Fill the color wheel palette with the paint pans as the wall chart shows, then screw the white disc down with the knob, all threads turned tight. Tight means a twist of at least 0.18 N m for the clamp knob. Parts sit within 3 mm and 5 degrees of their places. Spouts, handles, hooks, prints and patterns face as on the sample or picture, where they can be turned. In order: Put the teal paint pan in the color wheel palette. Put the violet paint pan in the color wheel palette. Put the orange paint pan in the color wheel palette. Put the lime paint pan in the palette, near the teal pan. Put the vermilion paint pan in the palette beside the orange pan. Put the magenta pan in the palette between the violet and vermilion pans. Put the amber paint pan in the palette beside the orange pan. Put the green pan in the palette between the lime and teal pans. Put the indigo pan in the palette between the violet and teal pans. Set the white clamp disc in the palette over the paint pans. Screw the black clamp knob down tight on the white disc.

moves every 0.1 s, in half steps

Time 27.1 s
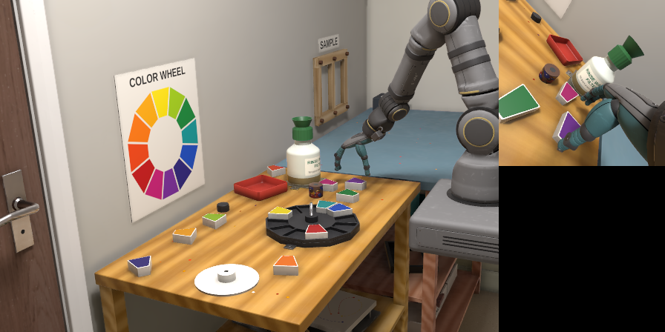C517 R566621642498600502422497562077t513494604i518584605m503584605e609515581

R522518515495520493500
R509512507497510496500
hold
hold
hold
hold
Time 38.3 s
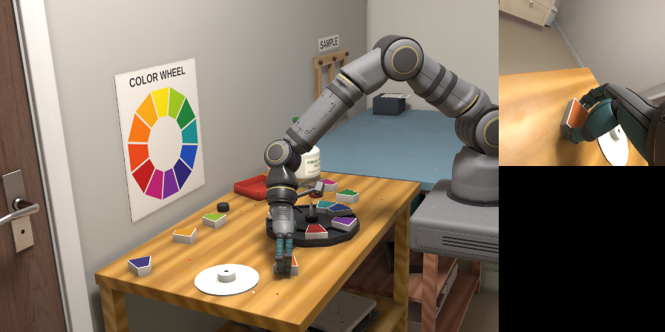C517 R510630524500600500483500402045t513509605i518567605m503567605e573536559

Ri500498500m500499500
R502500502t500509499i500493499m500496499
R502498502t501517498i500489499m501494499
Rt501519497i500488498m501493498
Rt501520497i499487498m500491499
Ri499487498
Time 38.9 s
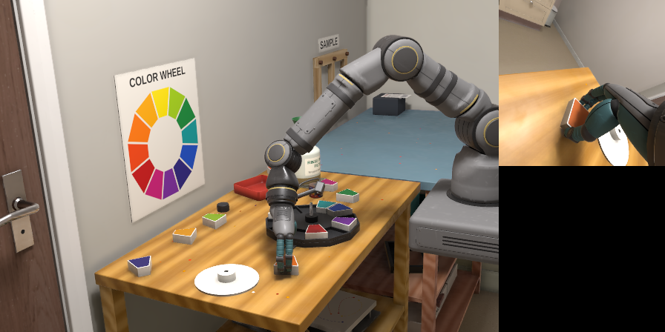C517 R511630524500600500483500402043t513511605i518566605m503566605e573535559

R500496502
R501480504500502500500
R500462510500506500500
R500438530498518502500
R500424555497532505500
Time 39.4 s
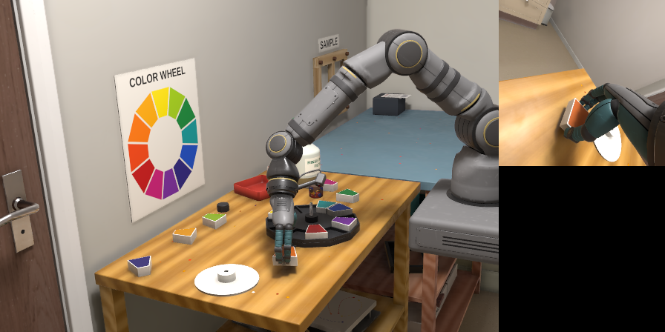C517 R510624526499600500477499403042t513510605i518565605m503565606e576533560

R501424587495550507500
R501434613491566509500
R502454633489578510500
R503474643487584510500
R502496637487582508500
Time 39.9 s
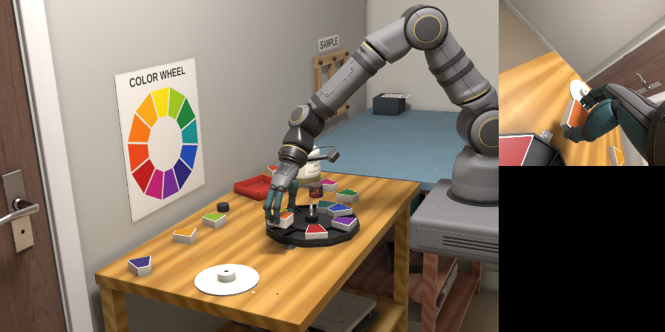C517 R510614549491600495436491424042t513510605i517565605m503565606e589521567

R502514623487574506500
R503530599490558503500e505498519
R503536572492540503500
R503534544496524503500
R501524522
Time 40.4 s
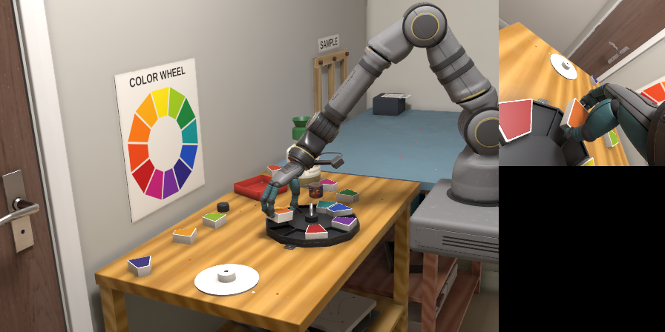C517 R510619565487599492415485450042t513510605i517565605m503565606e590520572

R501514510
R500506502500502500500
R500502502
hold
hold
R500510500500498500500
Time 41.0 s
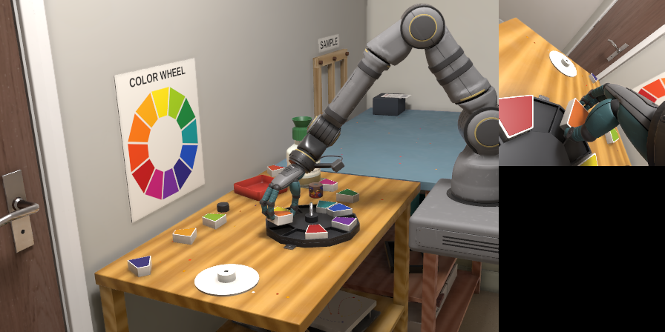C517 R510621566486599493414484451042t513510605i517565605m503565606e590521572

R500518500500496500500
R500524500
R500524502
R502520502
R502514502
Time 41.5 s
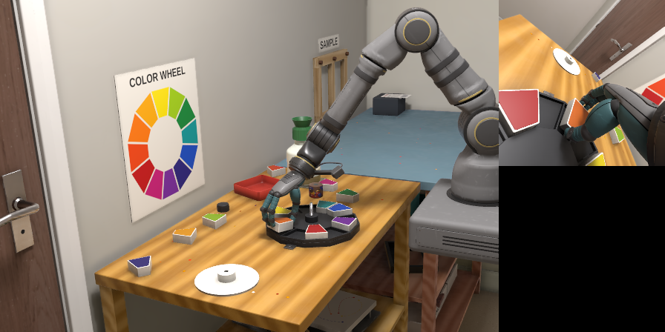C517 R510625565486599492415484450042t513510605i517565605m503565606e587523573

R507508503
R509502505
R509500507502500498500
R507502507503500493500
R505506503506500487500
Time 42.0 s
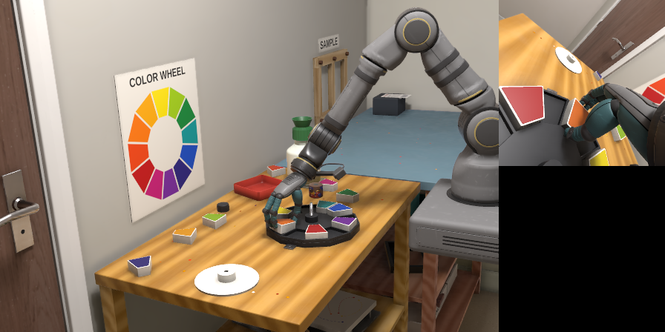C517 R512626566488599493415486450042t513510605i518566605m503566606e587523573

R500508500510500482500
R498508500511500480500
R496508499511500482500
R498506500508500487500
hold
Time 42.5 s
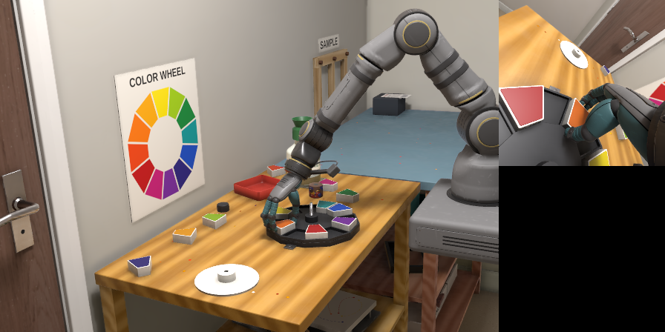C517 R511627566499600500414499449042t513511605i517566605m503566606e585524570

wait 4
Rt500510499i500493499m500496499
R500502502t499500500i500499500m500499500
R500500502t500499500i500501500m500501500
R500496502t500499500i500502500m500502500
R502488502t500498500i500502500m500503500
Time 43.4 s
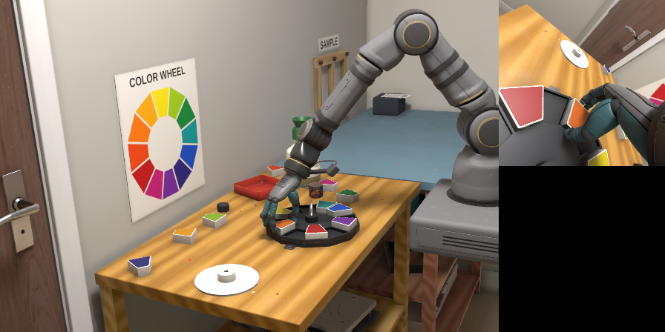C517 R511627566500600500414500449046t513509605i518568605m503567605e585524570

R500476502500502500500t500498500i500503500m500503500
R491464507500506500500t500492500i500508500m500509500
R478458515498516500500t500488500i500513500m500513500
R452458529496534503500t500488500i500513500m501513500
R426462545492554503500
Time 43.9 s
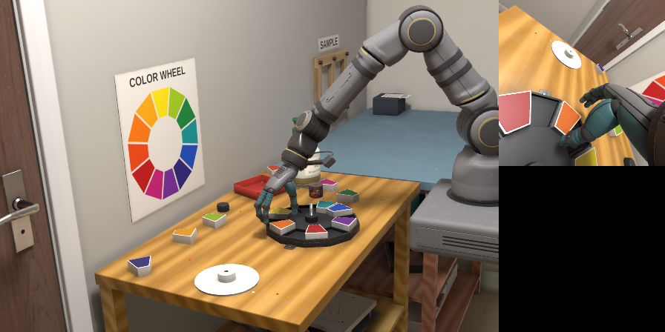C517 R508621568500600499410500456071t512497605i518581606m503580606e587522569

R400470559490572503500
R381480570488586504500
R372490576488592502500
R370498578488594502500
R377506573488588502500
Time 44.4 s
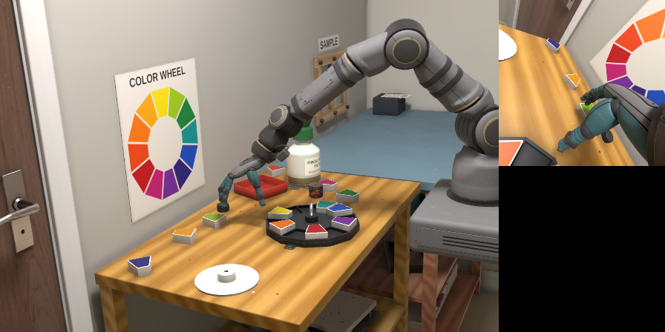C517 R486618581498600492401499510077t513494605i518584606m504584606e577531562

R388512563490580503500
R408520550492564503500
R430526535494548501500
R457526523496530501500
R478522513
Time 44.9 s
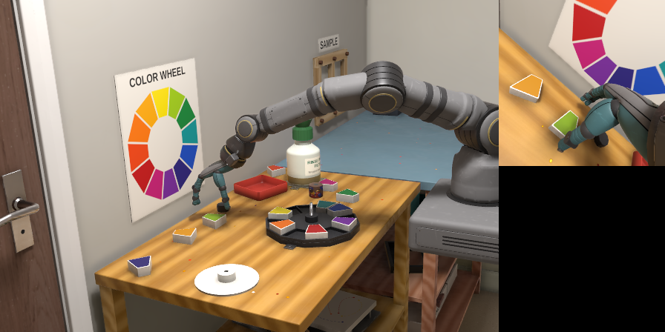C517 R469621590493599488414500550077t513494605i518584606m504584606e564551555

R493514507
R498506502500504502500
hold
hold
R500500502500500500500
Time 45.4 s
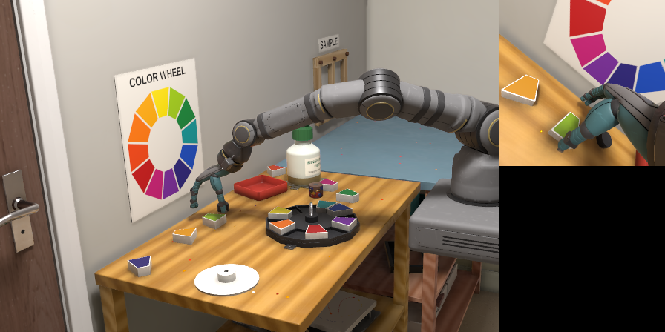C517 R467623591492599488415500553077t513494605i518584606m504584606e564553555

hold
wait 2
R506502501t500505500i500496500m500496500
R508504501500498500500t500509500
R510512500t500504500i500496500m500496500
R510518500t500502500i500497500m500496500e499502496
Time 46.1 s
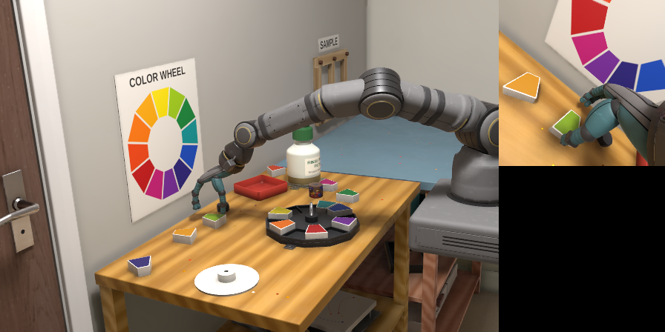C517 R468624591492599488415500553066t513501605i518580606m504580606e564553555

R508524501t500502500i500496500m500496500e497508496
R506528499m500496500e495512497
R504526499t500499500i500501500m499500500e496510501
R502520500t500504500i500498500m500498500e496510501
R500512502t500500499i500499500m500499500e494508503
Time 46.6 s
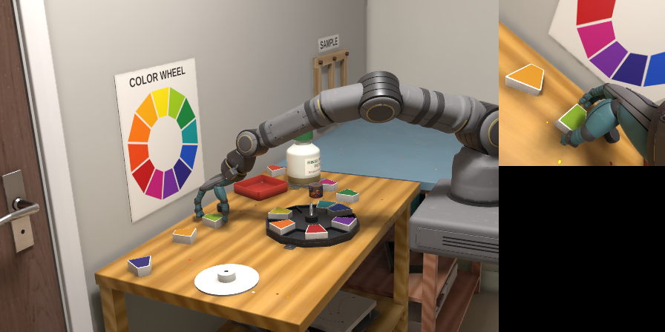C517 R469629591492599488415500553061t513503605i518576606m503576606e563555555

R500508502t500503500e498506500
Rt500510500i500493500m500495499
Rt499500500i500499500m500500499
Rt500498500m500501500
hold
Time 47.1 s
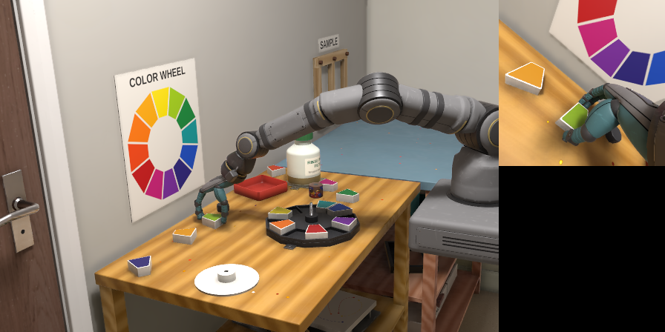C517 R469630591492599488415500553057t512505605i518574606m504575605e563555555

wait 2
Rt500501500i500499500m500497500
Rt500507500i500493500m500492500
Rt500510500i500490500m500489500
Rt500502500i500499500m500499500
Rt500508499i500496499m500498499
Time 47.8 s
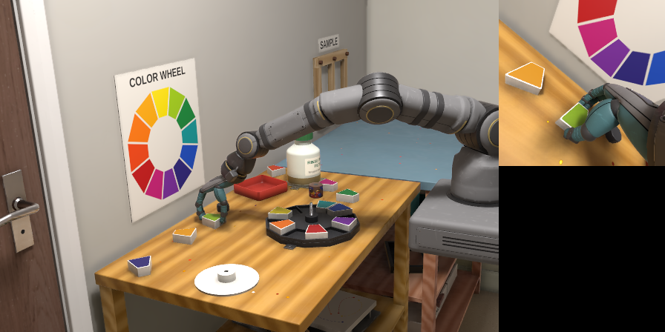C517 R469630591492599488415500553047t513509605i518569606m504569605e563555555

Rt501515498i500493499m500496499
R502494502500498500500t501519497i500488499m500493499
R504478501500490502500i500489499
R509458503503480504500t501519497i500486498m500491499
R519442503507458509500
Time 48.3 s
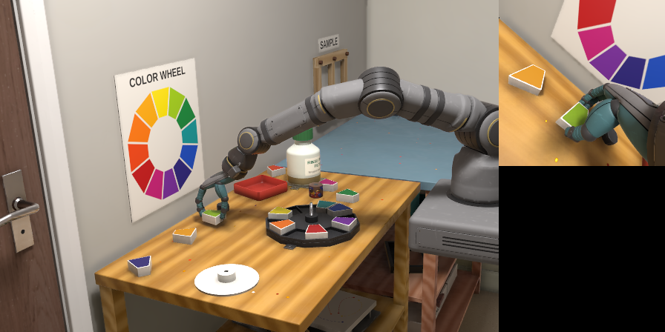C517 R470627591492599489412498547043t513512605i518567605m504567605e564553556

R527438502513436516500
R537442503518418524500e553404613
R540446500524408527500e561420626
R544448499531400532500e560440618
R546454499535396533500
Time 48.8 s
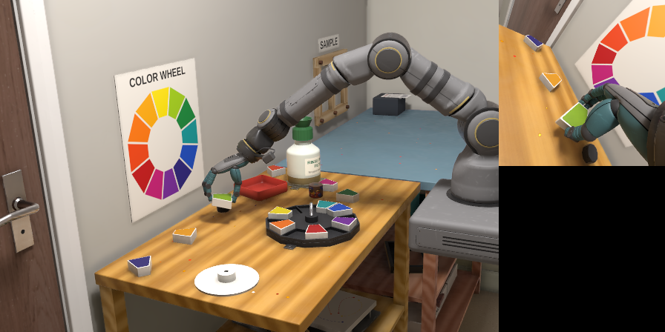C517 R477617591482598496402481491043t513512605i518567605m504567605e573536575

R549460501541392532500
R553468502545392530500
R557474504548394523500
R559480503551394517500
R563484505554394508500
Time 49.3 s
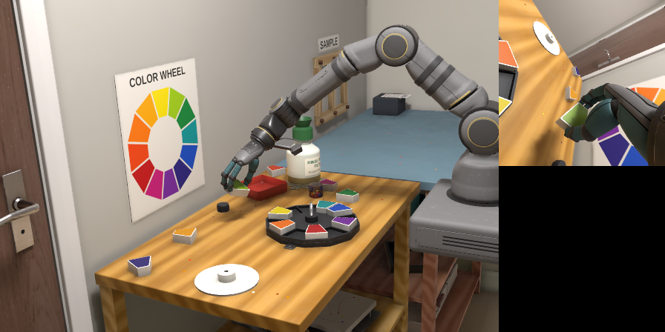C517 R487611592464593507439482423043t513512605i518567605m504567605e581532586

R567488504557396500500
R572492505555396488500
R576496507553398474500
R582502508546402457500
R586508509540408441500e459532472
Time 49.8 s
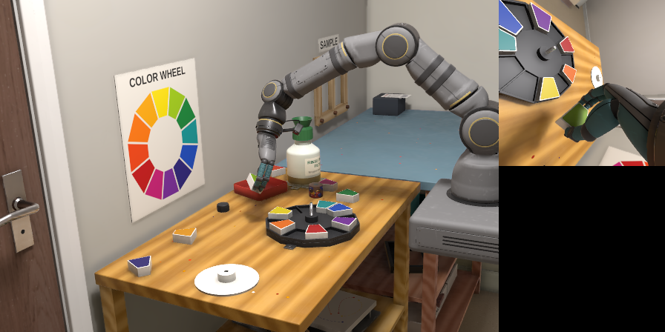C517 R501609592467593514504517402043t513512605i518567605m504567605e580531584

R589518511530420431500
R589530511521434426500
R578542511515456435500
R562552509509474452500
R541546506506488471500
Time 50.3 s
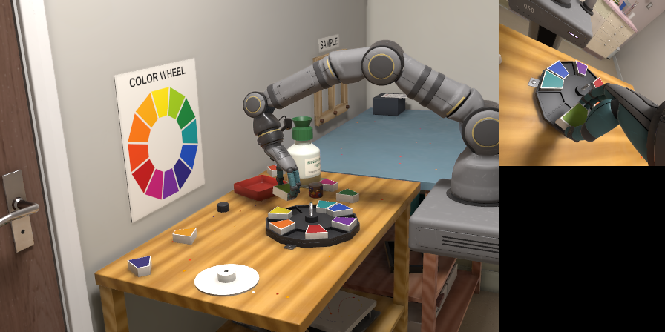C517 R517617594500598519547517413043t513512605i518567605m504567605e572540581

R523536505
hold
R504510501
hold
hold
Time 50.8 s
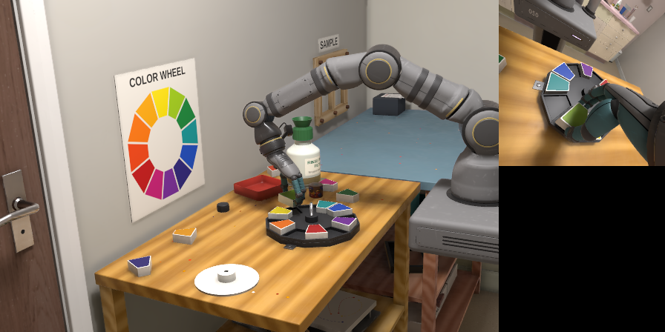C517 R519620594504598520548516414043t513512605i518567605m504567605e570543581

hold
R500508502499500504500
R501518504499502508500
R501524504499502508500
R502524502
R502518500
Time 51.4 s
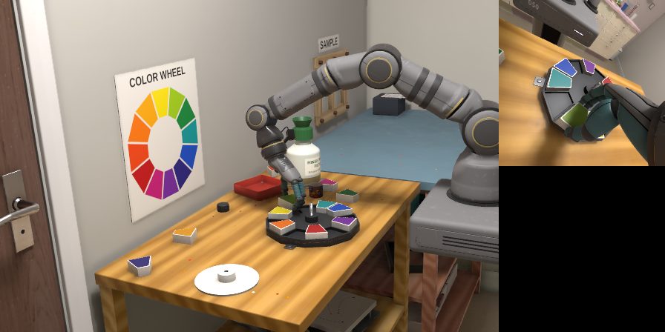C517 R519624594501598520547517414043t513512605i518567605m504567605e570542581

R502512500
R504506497
R505504493
R505502491496500501500
R505502493493500497500
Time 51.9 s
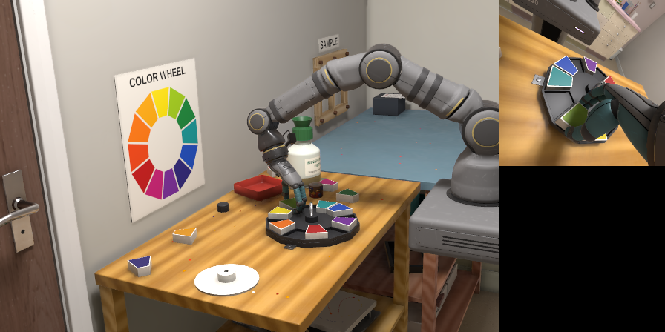C517 R519626593501598520547517413043t513512605i518567605m504567605e570542581

R502504498487500494500
R500506502484500490500
R499508506480500489500
R497508507480500491500t502520496i499488498m500492498
R499506506487500492500
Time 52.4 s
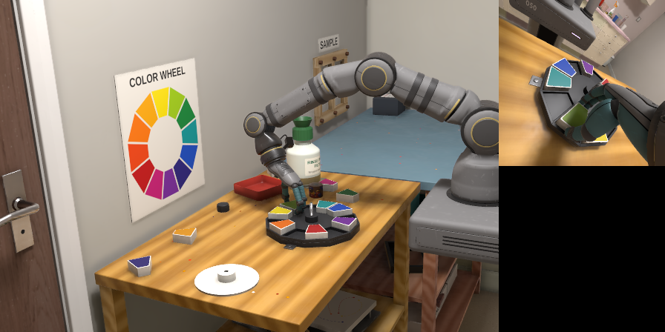C517 R520627593506599509548505412042t512511605i518566605m504567605e568548584

hold
R501504504498500498500
hold
hold
R500502502
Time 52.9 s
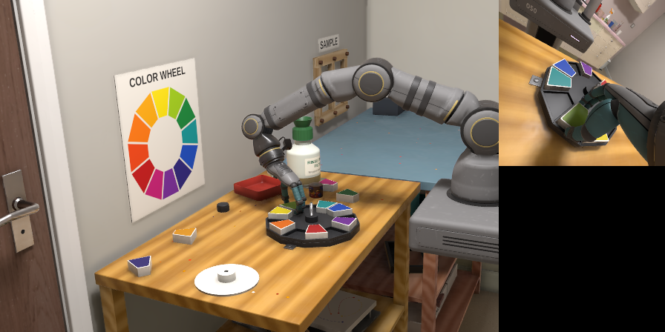C517 R520627593508600506548501412042t513511605i517566605m503567605e567550586

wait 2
Rt501510499i500494499m500496499
R500500502t499500500i500499500m500499500
R500498502t500499500i500501500m500501500
R500496502t500499500i500502500m500502500
R500486502t500499500i500502500m500503500
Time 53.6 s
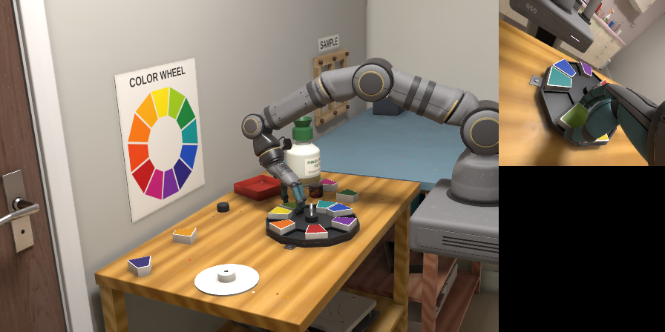C517 R519627593508600506548501412047t512509605i517568605m503569605e567550586

R500474502t500498500i500503500m500503500
R502456502t500492500i500508500m500508500
R500442502500504500500t500488500i500513500m500513501
R501418508502512502500t500487500i500513500m500512500
R500394514504524501500t500492500m500508500
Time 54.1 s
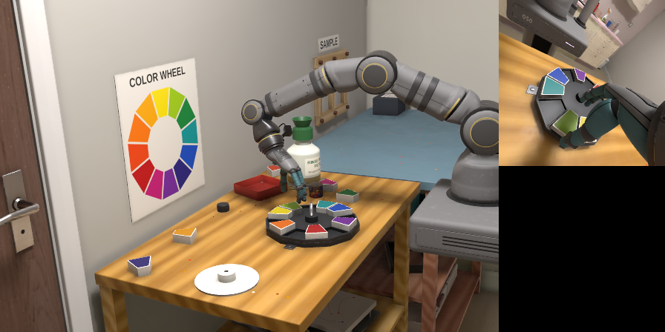C517 R519616594508599506545502411074t512496605i518583605m503582605e569546585

R498372527507544505500e540438496
R498358539511564508500
R496362551514582514500
R497372559517596520500
R496392565518604524500
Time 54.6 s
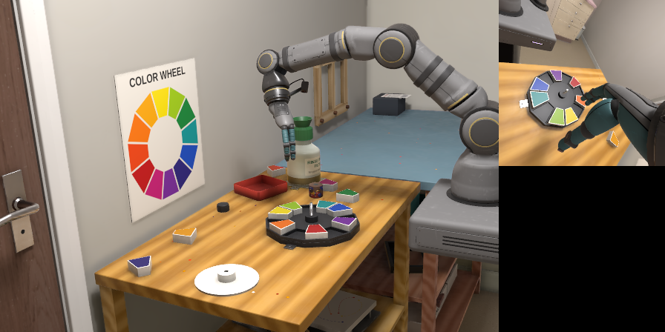C517 R518590603504599513497513401077t512495605i518584605m503584605e580532585

R496406569518606528500
R497422573519606530500
R495434574519606534500
R495444578519606536500
R494452580520604537500
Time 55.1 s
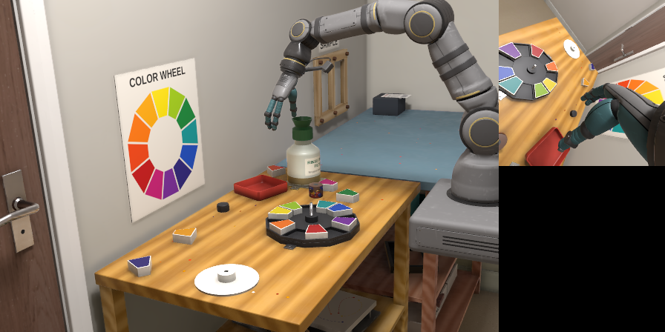C517 R517576617497597526429516432077t512495605i518584605m503584605e596519579

R492460584518604538500
R491468586518604540500
R492476592518604540500
R490484598520604537500
R488496609519604536500e474506474
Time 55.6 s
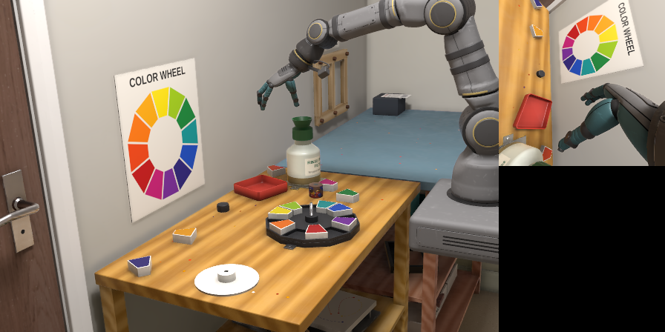C517 R516571636497592540400498498077t512495605i518584605m503584605e605514574

R483508618519604532500e428526464
R479524629520604525500e379556460
R476536635521600517500
R474556635519590507500
R475578631518578495500
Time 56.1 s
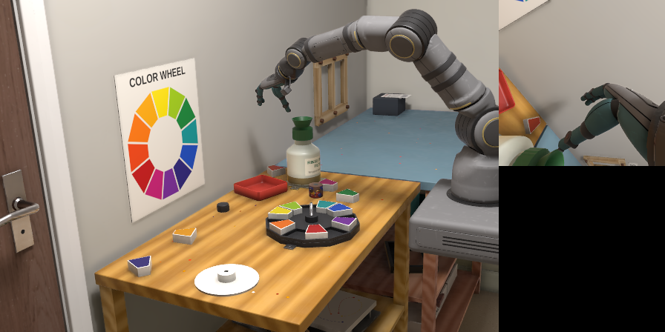C517 R513577662516588546423482561077t512495605i518584605m503584605e583525569

R478604621512560488500
R481628606508546485500
R487646587504530483500
R492656570502520486500
R496652551500512488500
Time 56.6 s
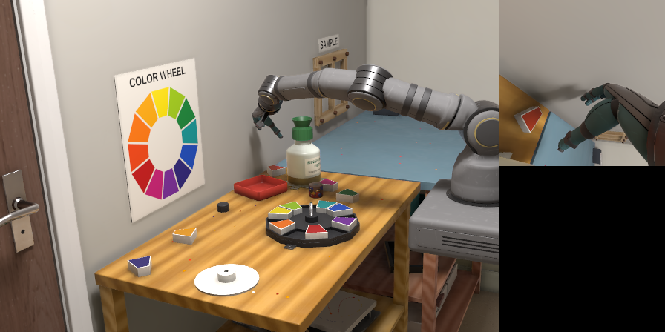C517 R510602681536583542440486579077t512495605i518584605m503584605e565554583

R497640535
R499616520
R500592512
R501564506
R500540502
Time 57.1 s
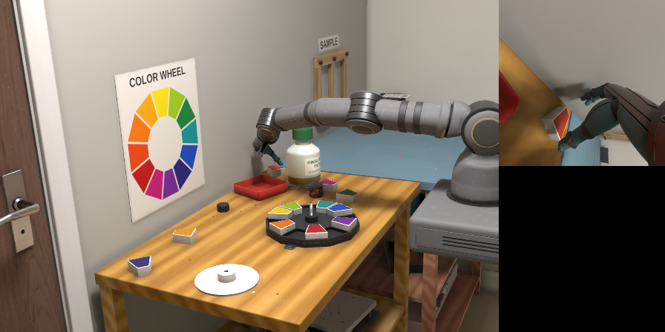C517 R510622684539582542442487580077t512495605i518584605m503584605e564570591

hold
hold
hold
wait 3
R504512501502500500500t500502500i500497500m500497500
R507526503t500507500i500492500m500492500
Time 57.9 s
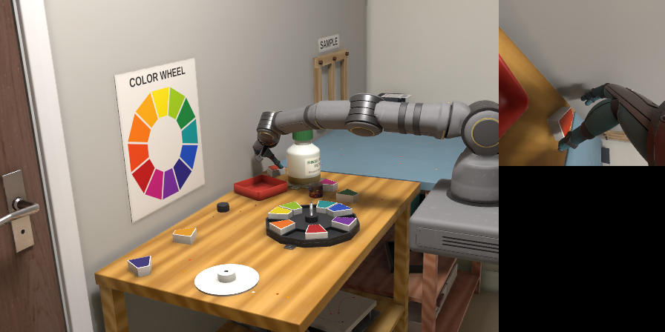C517 R510624684539582542441487580076t512495605i518584605m503584605e564572591

R509538505t500511500i500488500m500488500
R511540506t500510500i500489500m500488500
R509530507t500509500i500489500m500488500
R507520505t500509500i500496500m500495500
R503508504t500508500i500496500m500495500
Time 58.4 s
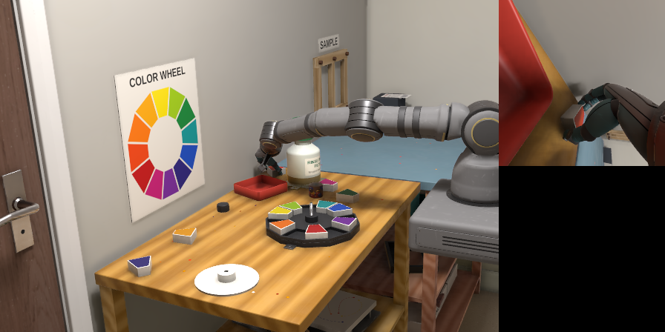C517 R511631685539582542441486580047t512508605i517568606m503568605e564575591

Rt501500500m500499500
R500498500t501506499i500493499m500496499
Rt502514498i500489498m500494498
Rt502517498i500489499m500493499
Rt502520497i500487498m500491499
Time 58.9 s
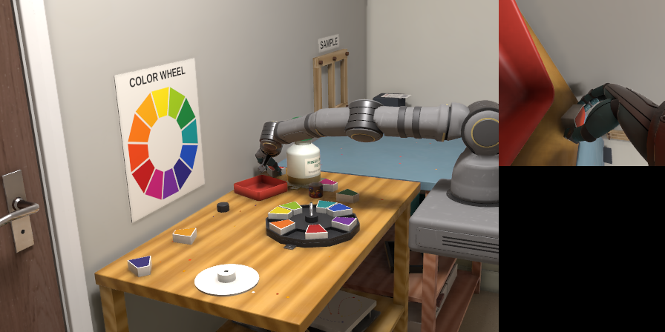C517 R511631685539582542441487580044t512510605i518566605m503566605e564575591

Ri500487498
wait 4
R502500500
hold
hold
hold
R502480500
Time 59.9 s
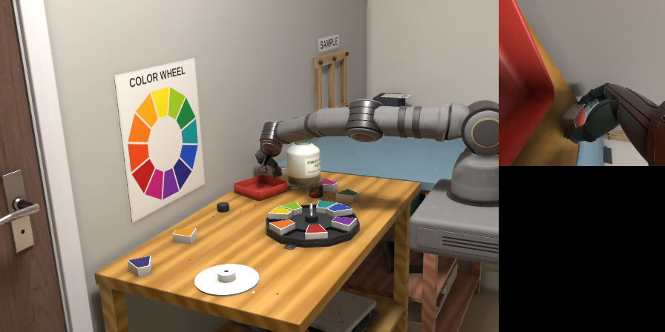C517 R512631685539582542441487580043t513510605i518565605m503566605e564575591

R502456502
R507420503
R511392506
R524370511500496500500
R535354517498494500500
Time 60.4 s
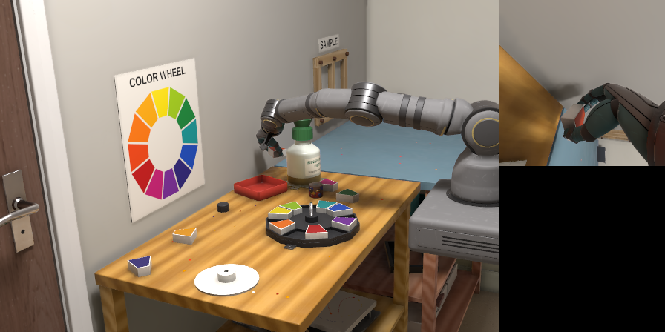C517 R514613686538582543441486579043t513510605i518565605m503565605e564565589

R552350523498492500500
R565350527498490500500
R581358528498486500500e549392491
R593366529498484500500e562390493
R610380522498480500500e579384490
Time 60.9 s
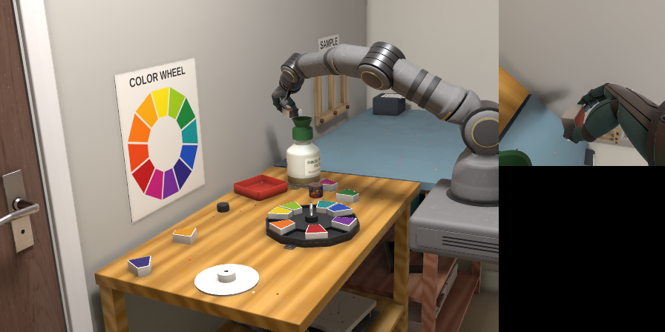C517 R528585691534583545434487574043t513510605i518565605m503565605e572543587

R625394512498474500500e601380487
R638422487500468500500e626378475
R640454461500464500500
R627500426500464500500
R605540403502464500500t500520497m501492498
